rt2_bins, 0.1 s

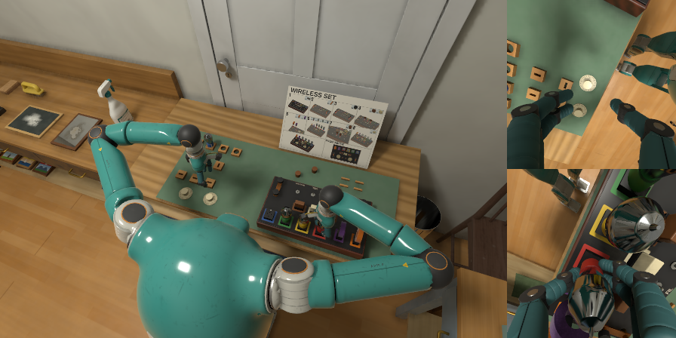R 319 -266 112, 2 1 -100, 86 51 2, 23, tips 0 -22 145, 12 18 146, -12 18 146. L 329 195 215, 0 0 -100, -94 -35 0, 52, tips 0 35 146, 12 -34 147, -12 -34 147. Base. Camera -133 -262 1118, 50 27 -82, 36 -93 -8

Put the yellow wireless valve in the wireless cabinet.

0 128 127 126 128 128 128 240 128 135 124 128 122 125 128 122 126 128 128 128 128 128 128 150 128 128 128 128 128 128 128 128 128 128 128 128
